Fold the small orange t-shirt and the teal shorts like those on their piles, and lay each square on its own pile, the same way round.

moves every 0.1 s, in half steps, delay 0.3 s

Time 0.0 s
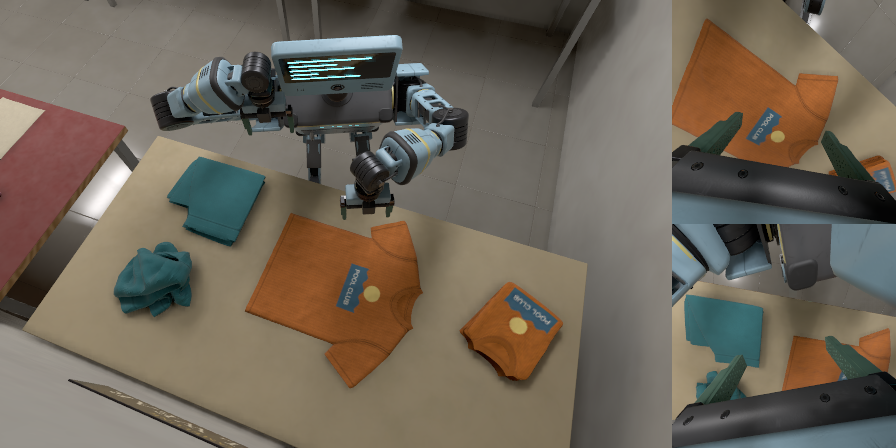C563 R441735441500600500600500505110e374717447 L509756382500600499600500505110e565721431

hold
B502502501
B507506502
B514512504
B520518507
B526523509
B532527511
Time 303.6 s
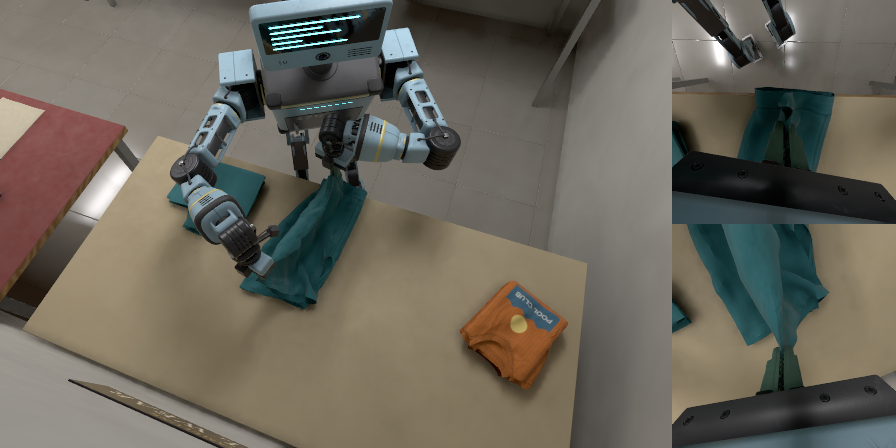C563 R437768343508599492585489448003e389737406 L487782436500600500586500449004e563738428

R562464479480486484500 L542472485500486500500e542460523
R570464477478494480500 L548472481e544456527
R572466475478500478500 L550472481e549474529
R574468475478500480500 L552476481
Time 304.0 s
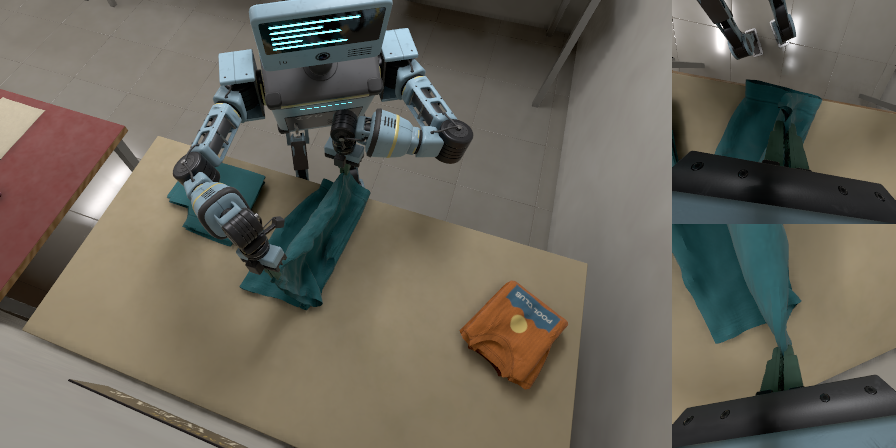C563 R449759339521596481590473466003e393734405 L495776433499600500593500463004e571735431

R570470475478500482500 L550478481500498498500
R562482479482502484500 L544484485
R546486485486502488500 L532488487
R532492489492500492500 L522492492
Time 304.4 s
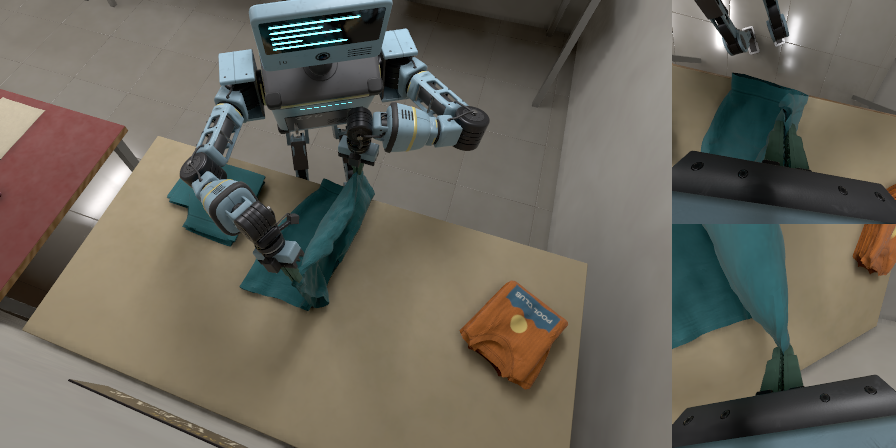C563 R465751333536587466586455474003e398734404 L505770429499600499594500465004e581728437

R516496494496500494500 L510496496
hold
hold
hold
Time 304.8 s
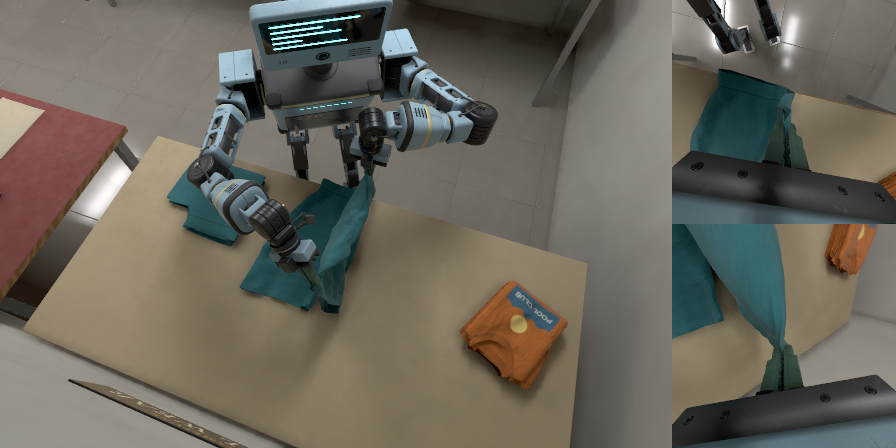C563 R476748330543580457581445479003e403735404 L513767426500600500594500466004e587728441

hold
hold
hold
hold
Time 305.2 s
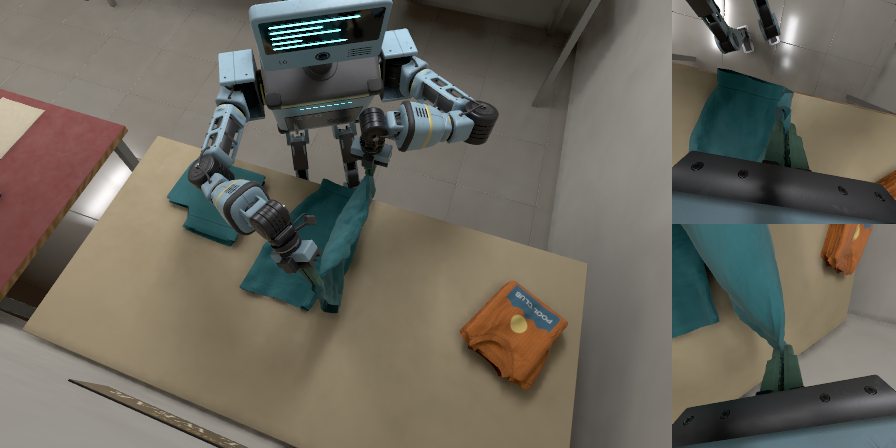C563 R476748330544579457580444479003e402735404 L513767426500600500594499466004e587728441

hold
hold
hold
hold
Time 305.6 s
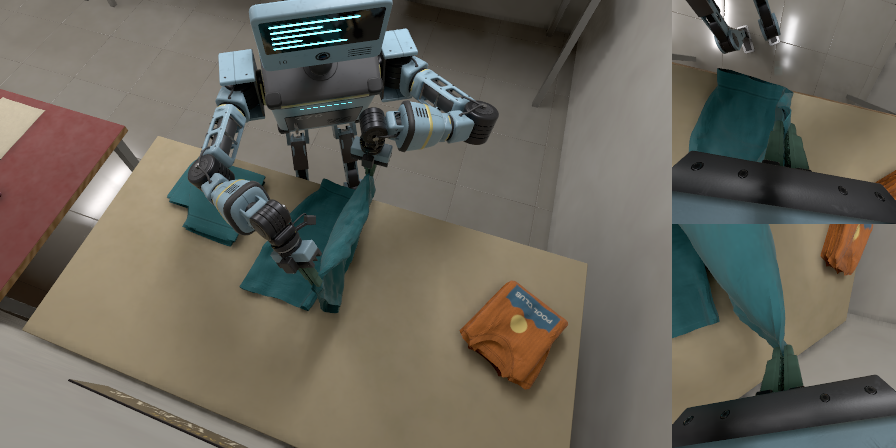C563 R476748330544579457580444479003e402735404 L513767426500600500594500466004e587728441

hold
hold
hold
hold
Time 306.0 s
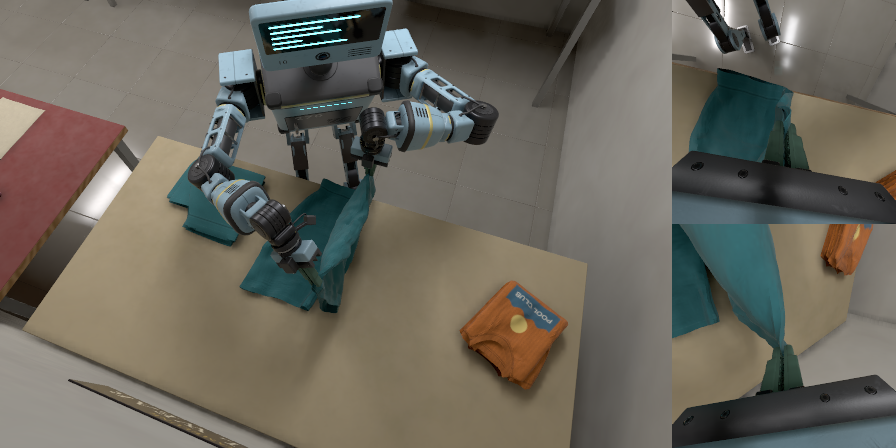C563 R476748330544579457580444479003e402735404 L513767426500600500594500466004e587728441

hold
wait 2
R494510502 L496510504502500502500
R484520504502498502500 L488520506
R472532506506498502500 L480530508500500500500
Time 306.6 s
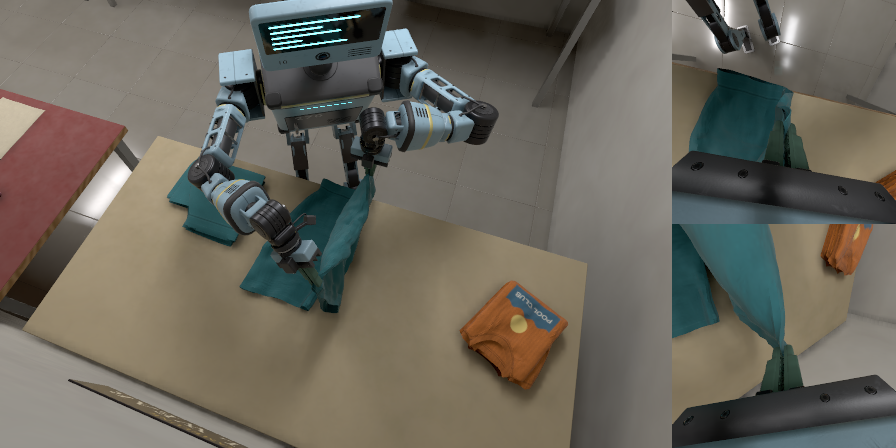C563 R476748330544579457580444479003e402735404 L513767426500600500594500466004e587728441

R464540509506498500500 L474534510498500498500
R460544511508498500500 L470534513498500494500
R458540513508498500500 L466532513498500492500
R458538513508498500500 L464532513498500492500
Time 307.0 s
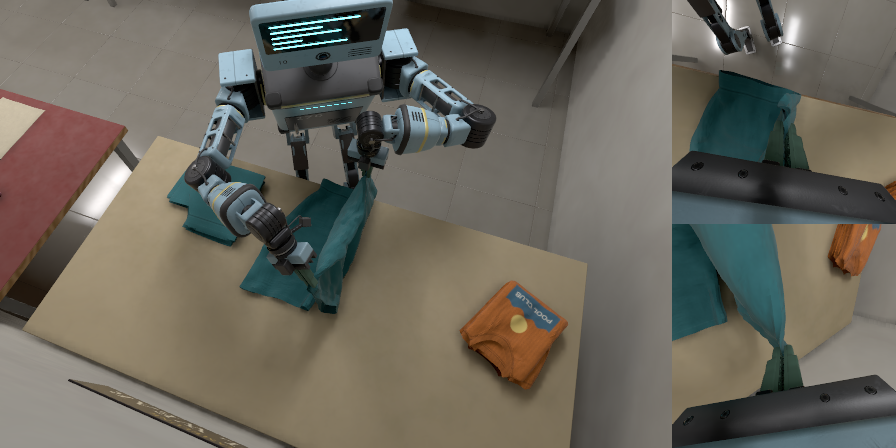C563 R472754331543580459581445479003e399737404 L510772427500600500594500466004e586730440

R458540515508498500500 L466532513498500494500
R458538515506498500500 L468530513498500494500
R458540513506498500500 L468528513498500494500
R460538513508498500500 L470528511498500494500
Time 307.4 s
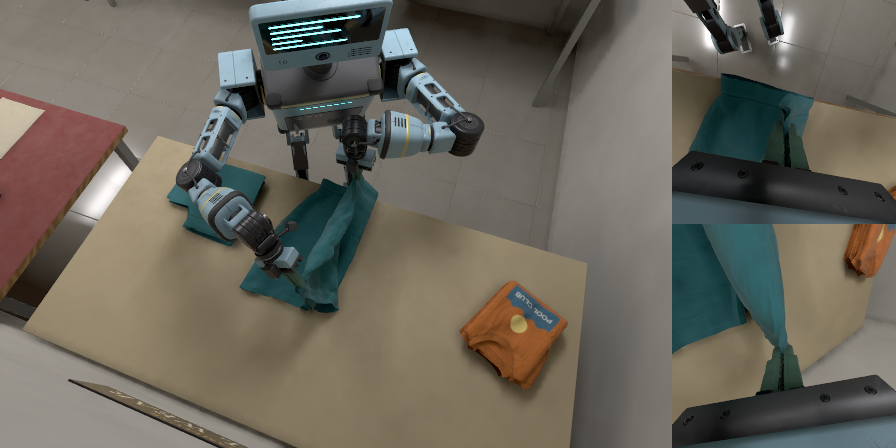C563 R463763334544582465581446477003e391743406 L503779430506600498594494466004e578732435

R460540513508498500500 L472528510498500494500
R460540515508498500500 L474528510496500494500
R460542513508498500500 L474528510496500494500
R460542513508498500500 L476526510498500492500
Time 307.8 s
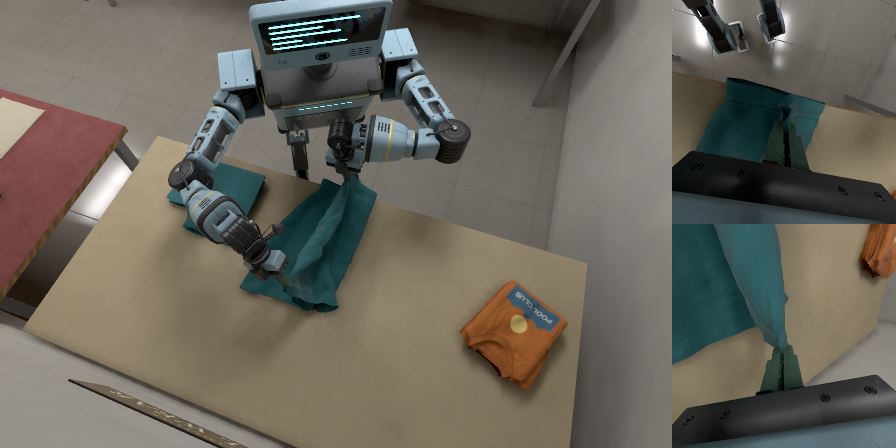C563 R454771337545584470582448475003e383748409 L496786433510599497593489466004e569734430

R460542515508498500500 L476526508498498492500e456502489
R460540515508498498500 L476526508498500494500
R462540513508498498500 L478526510498500494500
R462544513508498500500 L480526510498500492500
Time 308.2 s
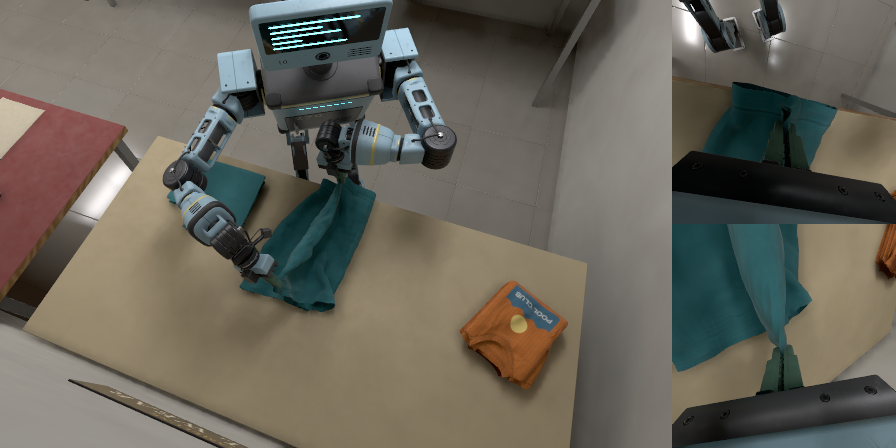C563 R446780340545586475582449473003e376752413 L491791435515599495593484466004e559737427

R460542515508498500500 L478524508498500492500
R460542515 L478524508496500492500e456490493
R460540513 L478522510496500490500e448474495
R460540515 L478520510496500490500e448484497
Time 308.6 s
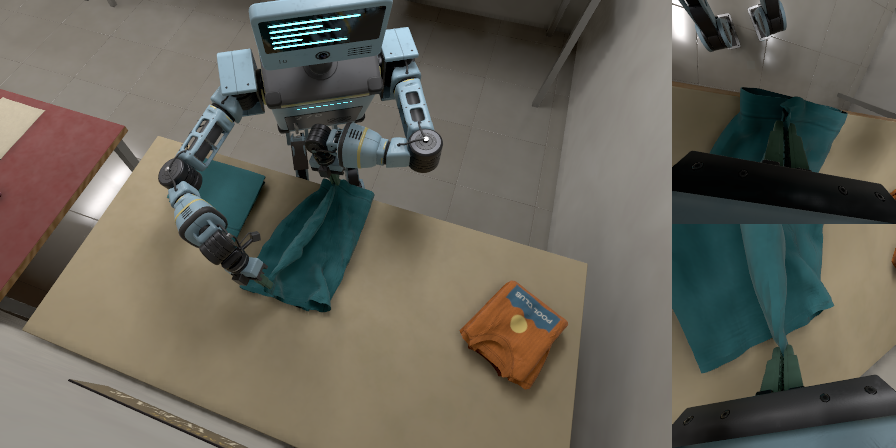C563 R437790343546587482582450471003e371756416 L486798437521597493592478466004e551738425

R462536513500500500500 L478520508496500490500e450500499
R464540513 L482522508498500490500e458508499
R468530511 L486516506498500492500
R476524508 L490512506498500492500
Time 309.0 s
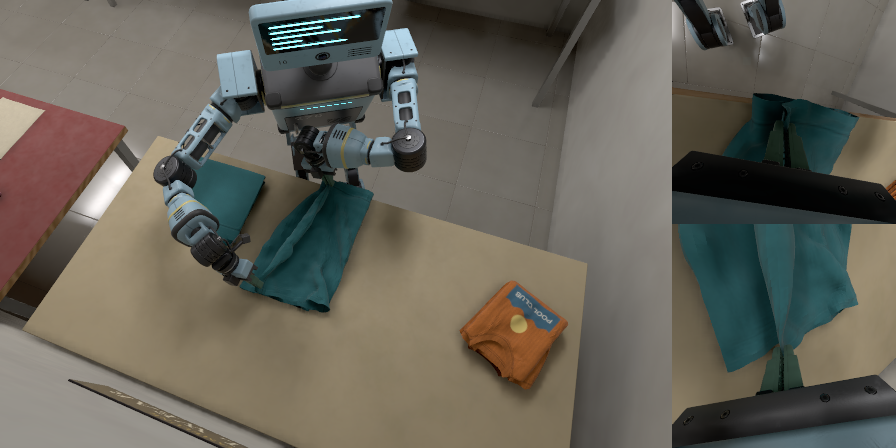C563 R428799347547587483582450471003e365759421 L481803439528595490590470467004e540735424

R484514504 L492506504498500494500
R492508502
hold
R498500500
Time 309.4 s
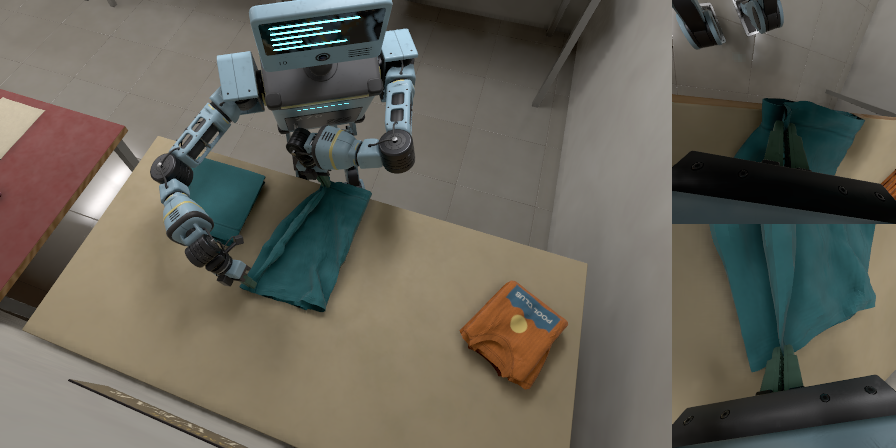C563 R422805349547587483582450471003e360762425 L478806440534593488588464468004e531737424

hold
hold
R500500500
hold
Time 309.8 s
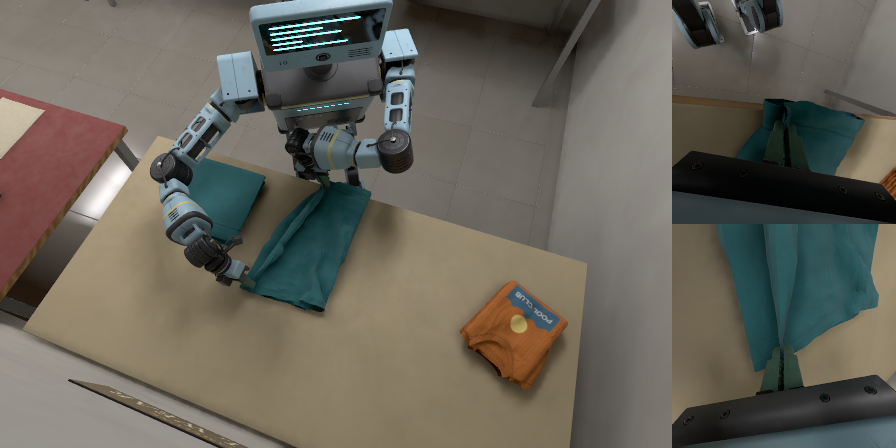C563 R421806349547587483582450471003e360762426 L478806440534593488587463468004e530737424

Le502508500
Le506526500
Le508536500
Le504538502
R498500500498500496500 L500502500498500498500
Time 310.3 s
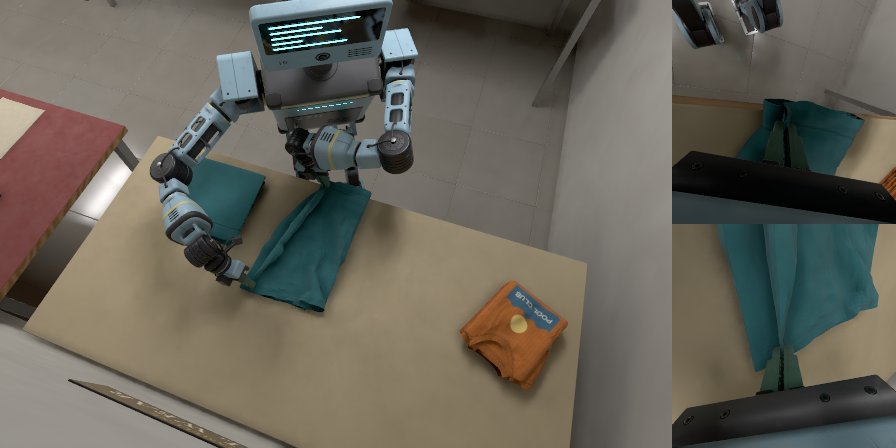C563 R421806349547587483582450471003e360762426 L478806440534593488587463468004e530738424

R494502502498500494500 L498502500498500496500
R488504502496500490500 L496502502498500494500
R486504502494500484500 L494502502498500492500
R484504504494500482500 L496504502498500492500
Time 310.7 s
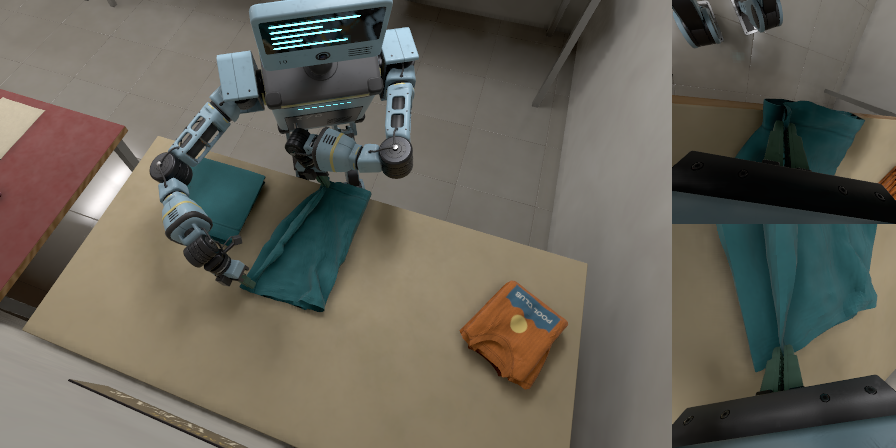C563 R421806349548586483581449471003e360762427 L478807440535593487587463468004e531744424

R482504504496500484500 L496504502498500492500
R484504504496500484500 L494504502496498492500
R484504502494502482500 L494504500496498492500
R484502502494502484500 L496502500498500492500
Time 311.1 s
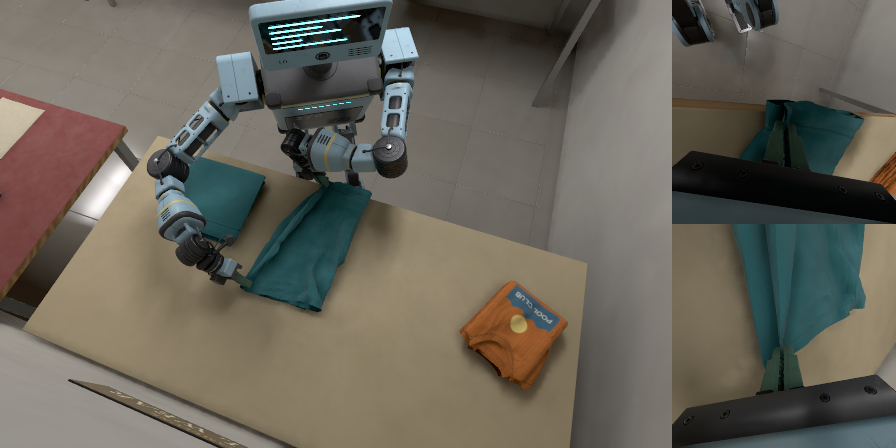C563 R418807350557579479575439474003e356764431 L477807441540590486585457469004e527744425

R486502502494500486500 L496502500498500494500
R490502502496500488500 L498502502498500496500
R492502502498500492500 L498502502500500496500
hold
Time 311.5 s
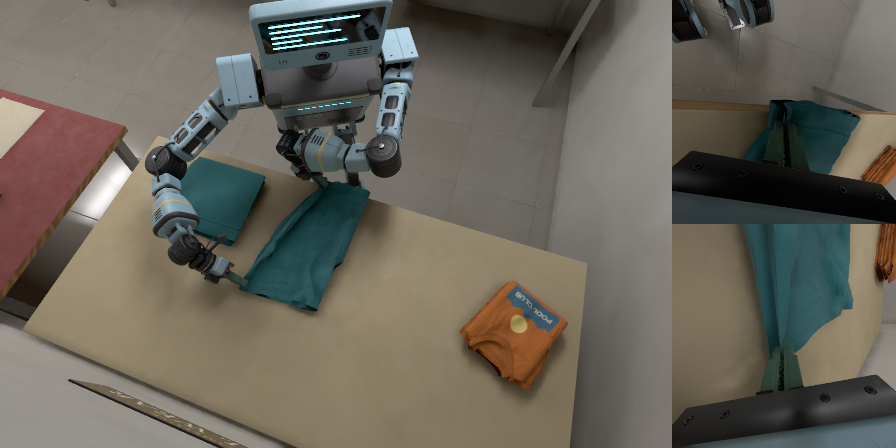C563 R415808351566571476567429476003e352766436 L475808441545588484583452470004e523745425

L500500500500500498500
hold
hold
hold
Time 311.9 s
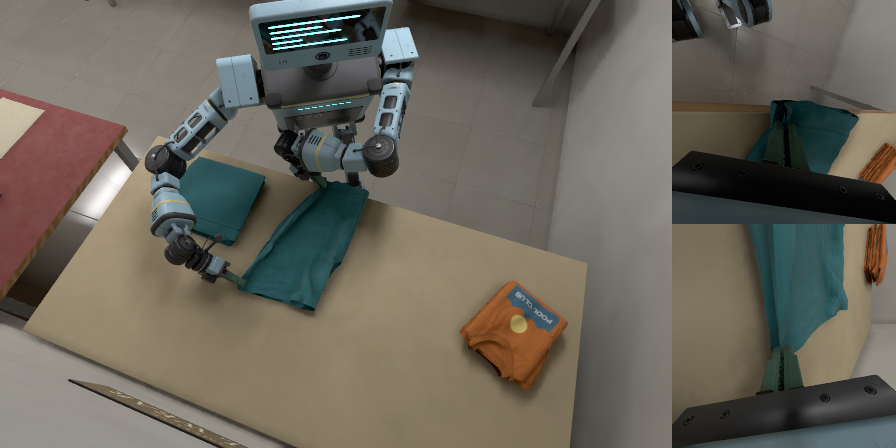C563 R413808351570567475563426477003e351767438 L475808441547587483581450471004e521745426

R500500498498500500505 L500500500500500500510
R500498498498500500508 L500500500500500500506
R500498500 L500498500
R500496500500500500505 L500498500500500500505
R500496500 L500498500
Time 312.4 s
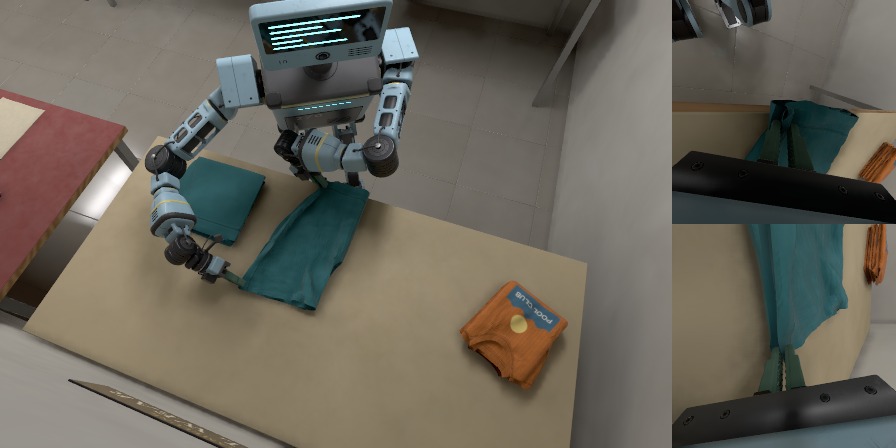C563 R413808351570567475563426477006e351767438 L475808441547586483581450470011e521745426

L500498500
R502498500 L500498500
hold
hold
